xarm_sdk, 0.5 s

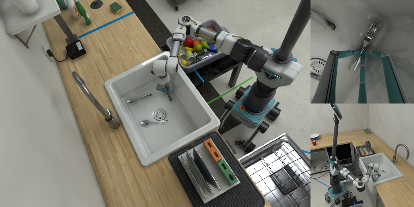R 479 -495 3, -5 0 -100, -91 41 5, 1, tips 0 -12 198, 4 3 199, -3 4 199. Base. Camera 950 82 1285, -24 -39 -89, -67 73 -14
arm.set_servo_cartesian([479.0, -494.6, 3.3, 177.2, -1.3, -113.9])
arm.set_gripper_position(6)
arm.move_thumb(0.0, -11.7, 197.8)
arm.move_index(4.0, 2.6, 198.7)
arm.move_middle(-2.8, 3.5, 198.9)
base.move(0.0, 0.0, 0.0)

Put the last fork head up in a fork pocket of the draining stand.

arm.set_servo_cartesian([500.2, -448.1, 74.4, 179.9, -1.3, -110.5])
arm.set_gripper_position(187)
arm.move_thumb(0.0, 12.9, 187.4)
arm.move_index(-27.3, -15.7, 180.1)
arm.move_middle(27.9, -16.1, 179.6)
base.move(0.0, 0.1, 0.0)
